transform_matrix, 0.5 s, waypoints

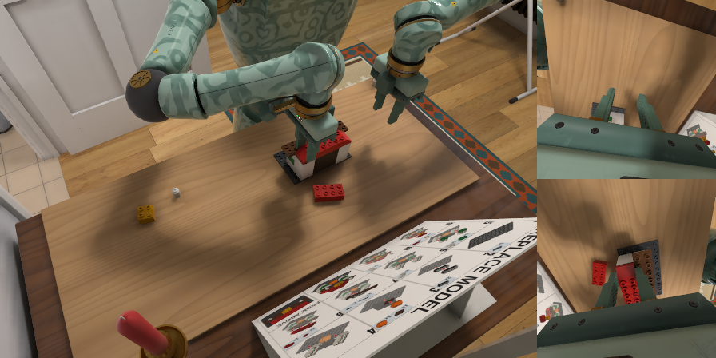R 489 -224 883, 0 1 -100, -100 -2 0, 30. L 485 -8 887, 0 0 -100, 100 2 0, 39. Base. Camera 872 -528 1470, -50 28 -82, 49 87 0
right matrix: 0.016 -1.000 -0.001 0.489 -1.000 -0.016 0.008 -0.224 -0.008 0.001 -1.000 0.883; gripper: 0.030
left matrix: -0.018 1.000 -0.001 0.485 1.000 0.018 -0.001 -0.008 -0.001 -0.001 -1.000 0.887; gripper: 0.039
base: 0.000 0.000 0.000

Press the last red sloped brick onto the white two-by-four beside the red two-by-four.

right matrix: 0.016 -1.000 -0.002 0.489 -1.000 -0.016 0.007 -0.224 -0.007 0.002 -1.000 0.874; gripper: 0.021
left matrix: -0.018 1.000 0.003 0.485 1.000 0.018 -0.001 -0.008 -0.001 0.003 -1.000 0.887
